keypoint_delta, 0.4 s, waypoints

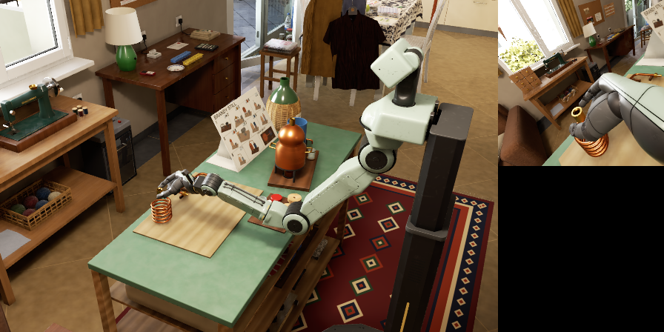R -342 1163 1687, -85 52 -7, -8 0 100, 27, tips 20 24 149, 20 88 150, 8 53 90, -13 48 80. Base. Camera 1314, 1 52 85, 100 -1 0

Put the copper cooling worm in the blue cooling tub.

R500500500500501507501501493t500505500i500496500m500500500r500500499 B500500500
